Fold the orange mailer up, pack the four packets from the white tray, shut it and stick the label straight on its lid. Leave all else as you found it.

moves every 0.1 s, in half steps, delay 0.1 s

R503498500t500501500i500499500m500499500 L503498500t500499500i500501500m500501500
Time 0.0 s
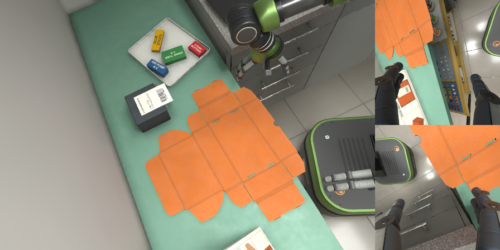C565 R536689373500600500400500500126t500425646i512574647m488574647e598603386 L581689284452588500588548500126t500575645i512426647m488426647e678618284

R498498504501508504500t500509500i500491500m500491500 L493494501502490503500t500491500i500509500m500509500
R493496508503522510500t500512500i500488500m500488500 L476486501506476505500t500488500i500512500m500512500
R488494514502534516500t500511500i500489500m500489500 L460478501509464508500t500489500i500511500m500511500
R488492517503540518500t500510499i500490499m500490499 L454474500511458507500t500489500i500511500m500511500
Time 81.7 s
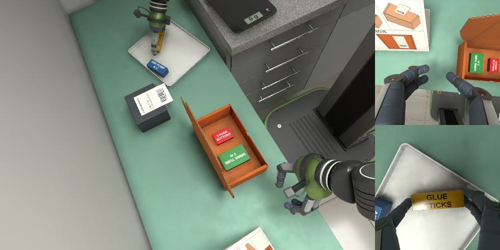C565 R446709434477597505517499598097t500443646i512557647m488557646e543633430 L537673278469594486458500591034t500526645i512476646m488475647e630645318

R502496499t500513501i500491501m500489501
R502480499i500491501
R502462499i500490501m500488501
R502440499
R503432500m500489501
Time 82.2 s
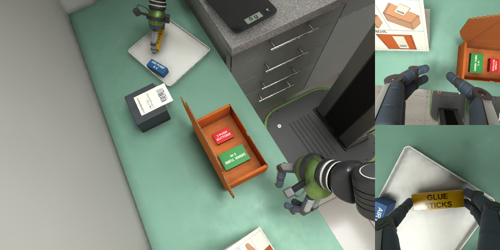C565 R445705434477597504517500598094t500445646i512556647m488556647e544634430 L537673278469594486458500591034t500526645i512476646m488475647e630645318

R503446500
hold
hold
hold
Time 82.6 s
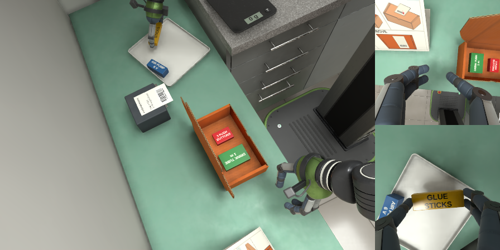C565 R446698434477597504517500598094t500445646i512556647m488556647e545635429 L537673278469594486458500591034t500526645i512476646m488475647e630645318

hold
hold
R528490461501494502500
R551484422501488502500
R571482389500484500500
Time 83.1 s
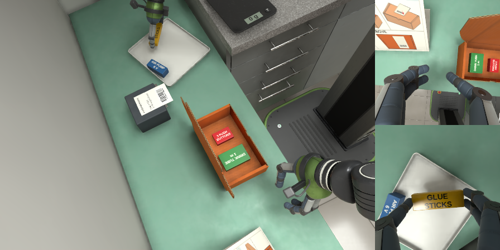C565 R447697431477597504516500599094t500445646i512556647m488556647e546635429 L537673278469594486458500591034t500526645i512476646m488475647e630645318

R577480380500482500500
R578480379500482500500
R578480379500482500500
R580480380499482498500
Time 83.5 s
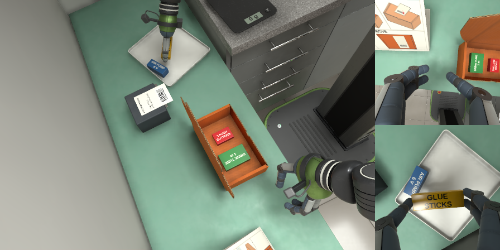C565 R459694412476597502506499600094t500445646i512556647m488556647e558640422 L537673278469594486458500591034t500526645i512476646m488475647e630645318

R580480380497482500500
R580480380497482500500
R578480379498482501500
R577480380500482500500
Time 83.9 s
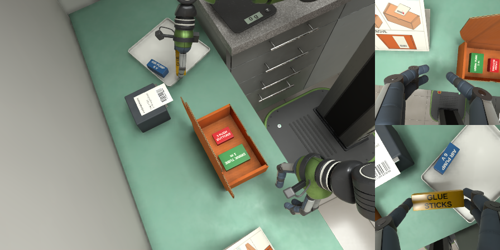C565 R472691392477597499496500600094t500445646i512556647m488556647e569643418 L537673278469594486458500591034t500526645i512476646m488475647e630645318

R577480380500482500500
R575482381499482498500
R573484378497482500500
R569488376497482500500
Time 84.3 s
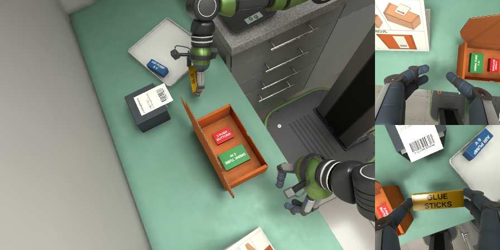C565 R485688372477597498486499599094t500445646i512556647m488556647e576644417 L537673278469594486458500591034t500526645i512476646m488475647e630645318

R565494371499482498500
R561496370499482498500
R561498370500482500500
R559498371498482501500
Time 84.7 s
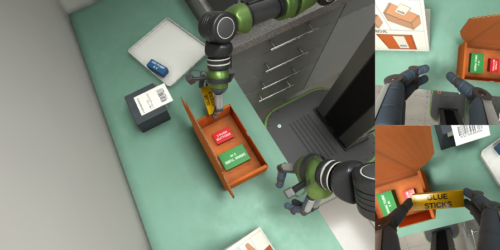C565 R495687350477597495476499597094t500445646i512556647m488556647e577644414 L537673278469594486458500591034t500526645i512476646m488475647e630645318

R559498371497480500500
R558498369497480500500
R557502375497482500500
R549510394499486498500
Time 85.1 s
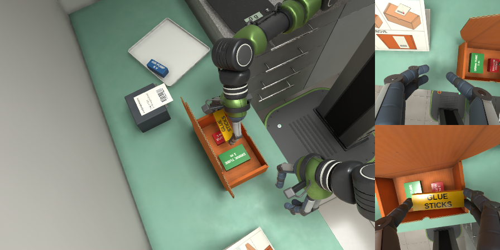C565 R505687328478597493465499594094t500445646i512556647m488556647e574643409 L537673278469594486458500591034t500526645i512476646m488475647e630645318

R537524421500488500500
R522550450
R512574473
R506580488497498500500
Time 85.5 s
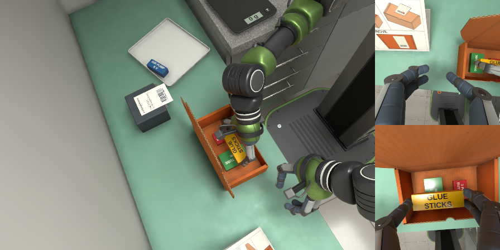C565 R511692315478597492459499591094t500445646i512556647m488556647e571642402 L537673278469594486458500591034t500526645i512476646m488475647e630645318

R502572496
R500546500
Rt500509501i500493501m500492501
R500506503t500503500i500498500m500497500
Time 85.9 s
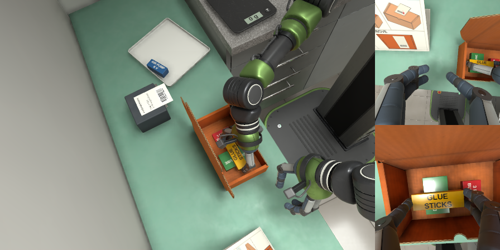C565 R511703314479597491459500591094t500445646i512556647m488556647e571642401 L537673278469594486458500591034t500526645i512476646m488475647e630645318

Rt500499500i500501500m500501500
Rt500498500i500502500m500502500
Rt500497500i500503500m500503500
Rt500497500i500503500m500503500
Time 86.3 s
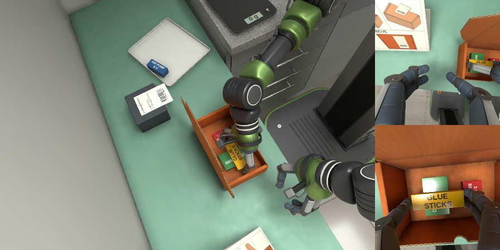C565 R511704314479597490459500591099t500442646i512558647m488558647e571642401 L537673278469594486458500591034t500526645i512476646m488475647e630645318

hold
Rt500497500i500501500
hold
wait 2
R505456504
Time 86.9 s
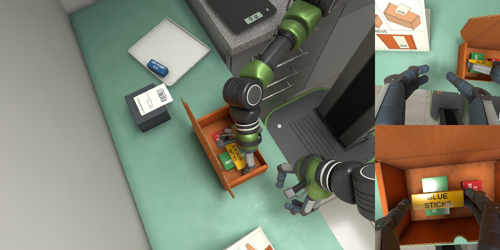C565 R511704314479597490459500591105t500438646i512560647m488560647e571642401 L537673278469594486458500591034t500526645i512476646m488475647e630645318

R508416507
R503400518
R498414530500502500500t500504500i500497500m500496500
R486440551502512499500i500496500m500495500
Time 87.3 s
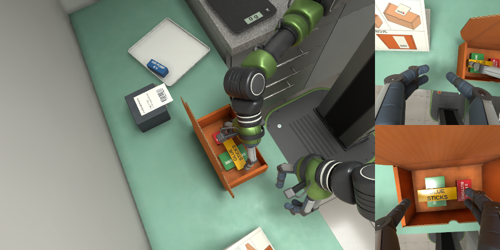C565 R511692315478597490459500591105t500438646i512560647m488560647e572642402 L537673278469594486458500591034t500526645i512476646m488475647e630645318

R475462570500524497500t500508500i500493500m500491500
R464480594500534497500t500511500i500489500m500488500
R456490610500538497500t500511500i500489500m500488500
R452498621500538497500t500511500i500489500m500488500
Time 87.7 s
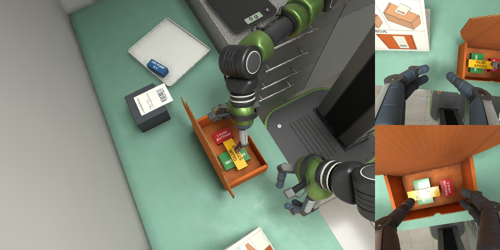C565 R507686327479597493471501596085t500448646i512551647m488549646e574643407 L537673278469594486458500591034t500526645i512476646m488475647e630645318

R450500625500538497500t500511500i500489500m500488500
R448500626500540497500t500512500i500489500m500488500
R447498624500540497500t500512500i500488500m500488500
R438498619502540499500t500512500i500488500m500490500
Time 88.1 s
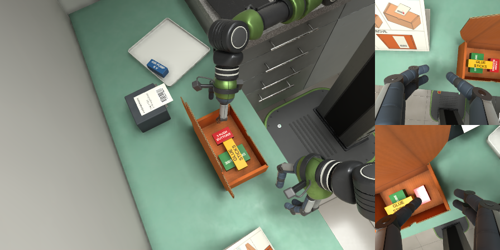C565 R498686347480598497493501600058t500462646i512538647m488536647e578644414 L537673278469594486458500591034t500526645i512476646m488475647e630645318

R428498613502540499500t500505500i500495500m500495500
R417500605502540499500t500505500i500494500m500496500
R409500598500538497500t500503499i500497499
R404498595500538497500t500507498i500494498m500495499
